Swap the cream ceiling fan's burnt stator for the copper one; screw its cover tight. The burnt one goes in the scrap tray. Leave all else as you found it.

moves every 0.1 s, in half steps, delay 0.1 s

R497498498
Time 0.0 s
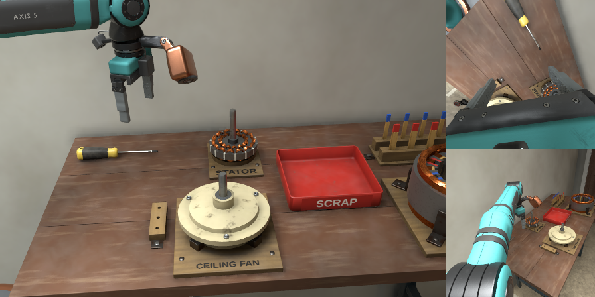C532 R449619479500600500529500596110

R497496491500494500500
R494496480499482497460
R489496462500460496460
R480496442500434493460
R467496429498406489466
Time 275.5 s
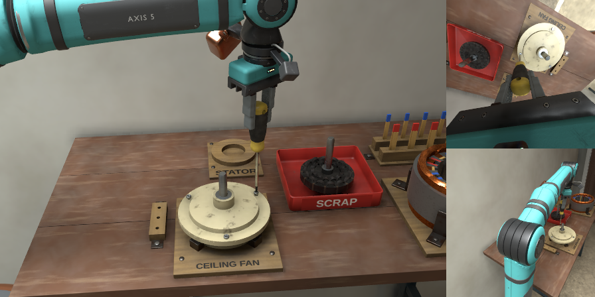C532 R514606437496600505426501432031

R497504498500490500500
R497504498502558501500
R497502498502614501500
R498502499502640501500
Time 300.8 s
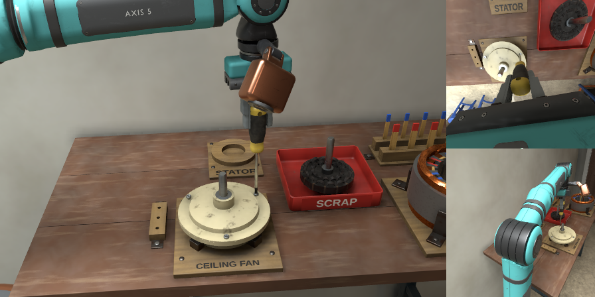C532 R514607436501600494595501532031

R496498500501350498500
R496496500501350498500
R497496501501350498500
R498496499503350499500
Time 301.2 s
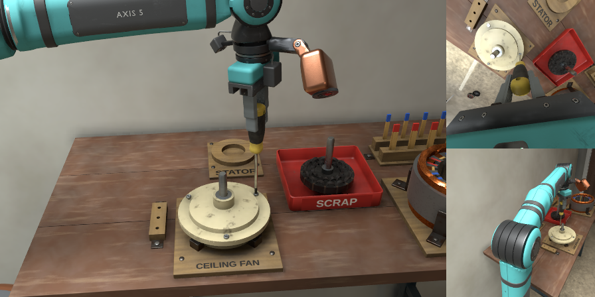C532 R514607437506600496541501591031

R498496499503350499500
R498496499501350498500
R497496501501350498500
R496498500500350500500
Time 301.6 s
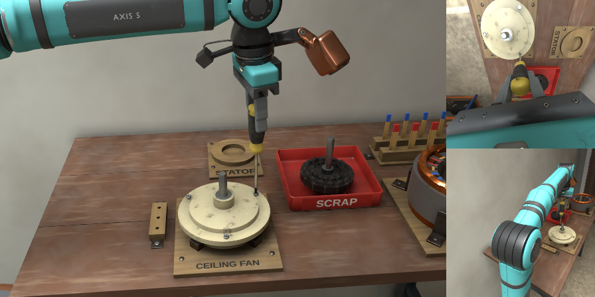C532 R514607437506600502462500592031

R497498498500350500500
R497498498500350500500
R497496498502350501500
R497496498502350501500
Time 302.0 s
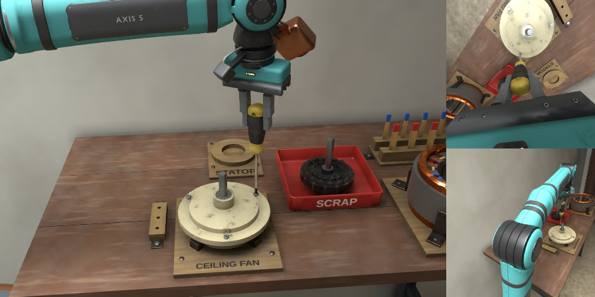C532 R514607437503600506406501535031

R498496499502350501500
R498496499500350500500
R498500499500350500500
R497504498500352500500
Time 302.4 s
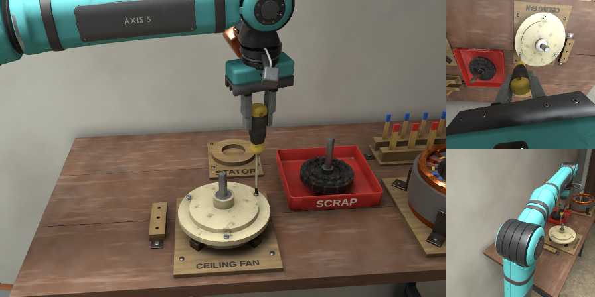C532 R514607437498600506410501456031

R497504498499406502500
R498504499500494500500
R498502499500578500500
R498502499500628500500
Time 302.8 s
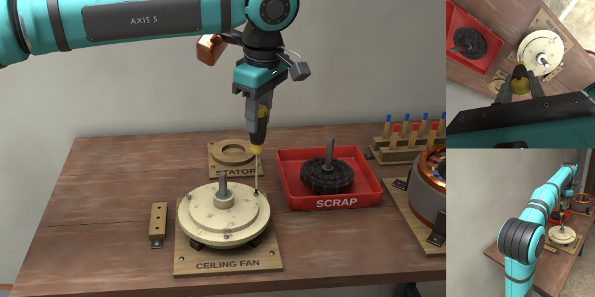C532 R513607437495600504437500423031

R498502499500646500500
R498502499500650500500
R498500499500652500500
R497500498500652500500
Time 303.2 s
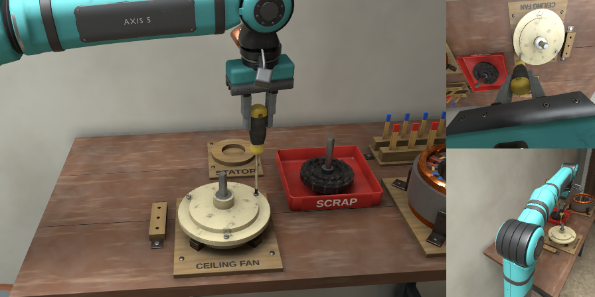C532 R514607437499600507401500487031

R496502500500652500500
R496500500500652500500
R496500500500652500500
R497500498502654501500
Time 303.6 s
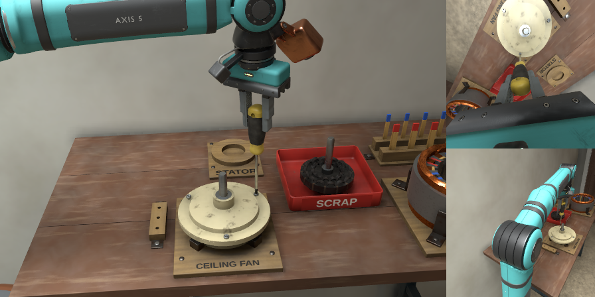C532 R514607437505600505422501563031

R497500498502654501500
R498496499500482500500
R497496501
hold
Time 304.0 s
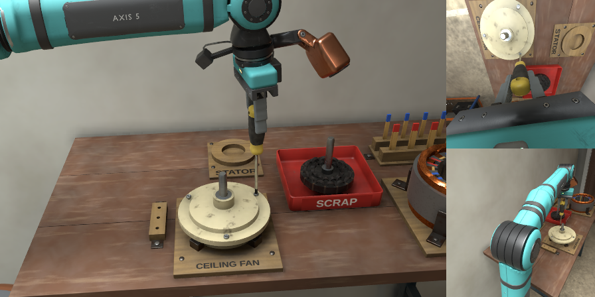C532 R514607436507600501472501596031

hold
hold
hold
hold
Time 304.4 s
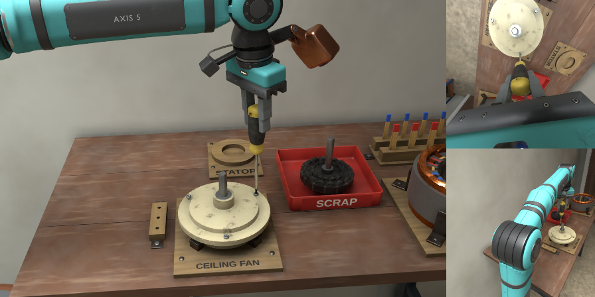C532 R514607437506600503439501579031

R497500498502512501500
R498502496502528501500
R498502496502542501500
R497502498502548501500
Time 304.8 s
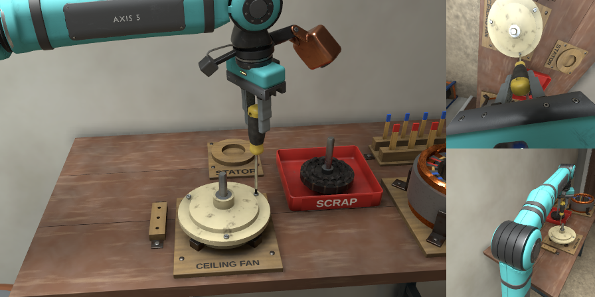C532 R514607436506600503445501583031

R497502498502552501500
R496502500502552501500
R497502498502554501500
R497502501502554501500
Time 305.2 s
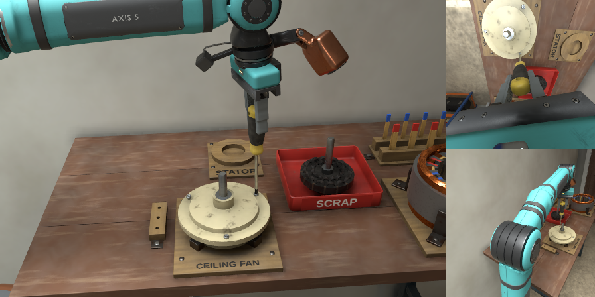C532 R514607436507600502468500595031

R498496499500496500500
hold
hold
hold
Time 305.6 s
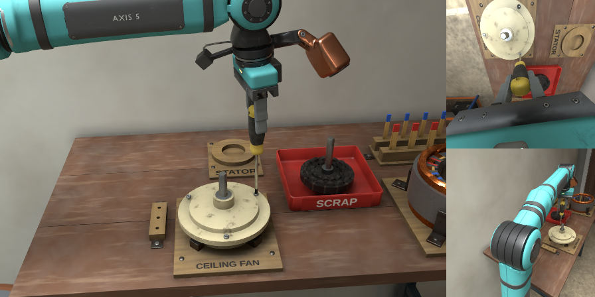C532 R514607436507600502472500596031

hold
R496486500
R494476501500498500500
R489466510500478500500
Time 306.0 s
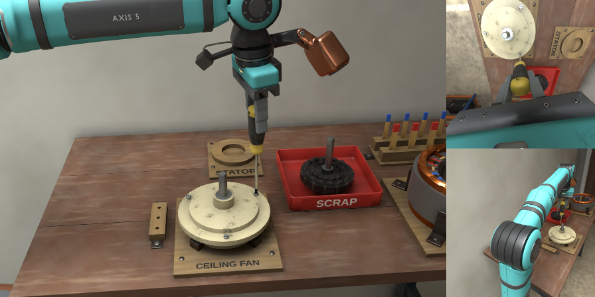C532 R514607436507600502469500595031

R481464519500456500500
R462468533500438500500
R441476543500432500500
R417484544500428500500
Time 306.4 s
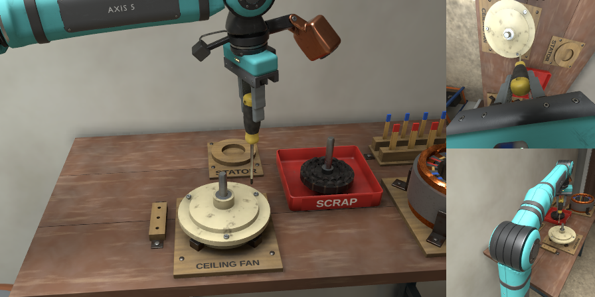C532 R511602439506600503449500586031

R397490534502428501500
R384496514502428501500
R381502490502428501500
R391506466502428501500
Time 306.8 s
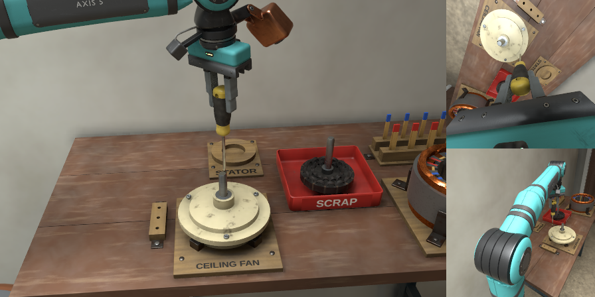C532 R495601444504600505420500560031

R405510451502428501500
R430512446500428500500
R451512450500428500500
R469510466500426500500
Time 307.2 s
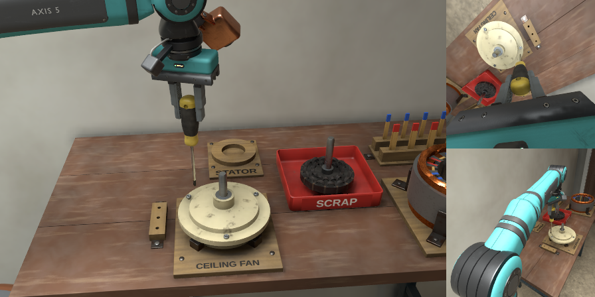C532 R481603437502600507403500524031

R484508480500426500500
R491506492500426500500
R495506497500428500500
R497504498499428502500
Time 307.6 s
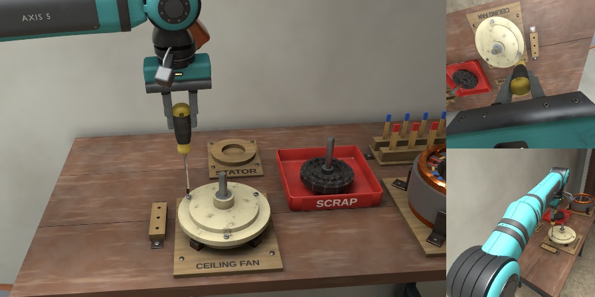C532 R479605434500600507401501484031

R498502499499428502500
R498500499500428500500
R498498499500428500500
R498498499500428500500
